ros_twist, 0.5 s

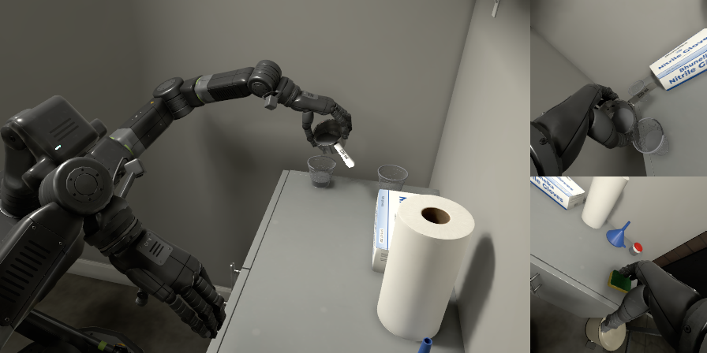R 515 -129 946, 0 0 -100, 100 0 0, 96, tips 15 -12 123, 21 106 124, 4 106 125, -13 107 122, -28 104 102. L 654 480 931, 36 6 -93, -92 -11 -37, 66, tips 17 -7 124, 21 -86 125, 4 -89 125, -13 -87 122, -27 -83 109. Camera 735 -488 1427, -21 81 -54, 97 25 0

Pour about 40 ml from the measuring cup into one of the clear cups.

right_twist: {linear: {x: 0.000, y: 0.000, z: 0.000}, angular: {x: 0.00, y: 0.00, z: 0.00}}
right_gripper: {position: 0.096}
right_thumb: {thumb_x: 0.000, thumb_y: 0.000, thumb_z: 0.000}
right_index: {index_x: 0.000, index_y: 0.000, index_z: 0.000}
right_middle: {middle_x: 0.000, middle_y: 0.000, middle_z: 0.000}
right_ring: {ring_x: 0.000, ring_y: 0.000, ring_z: 0.000}
right_little: {little_x: 0.000, little_y: 0.000, little_z: 0.000}
left_twist: {linear: {x: 0.000, y: 0.000, z: 0.000}, angular: {x: 0.00, y: 0.00, z: 0.00}}
left_gripper: {position: 0.051}
left_thumb: {thumb_x: 0.000, thumb_y: 0.002, thumb_z: 0.000}
left_index: {index_x: 0.000, index_y: -0.002, index_z: 0.000}
left_middle: {middle_x: 0.000, middle_y: 0.000, middle_z: 0.000}
left_ring: {ring_x: 0.000, ring_y: 0.000, ring_z: 0.000}
left_little: {little_x: 0.000, little_y: 0.000, little_z: 0.000}
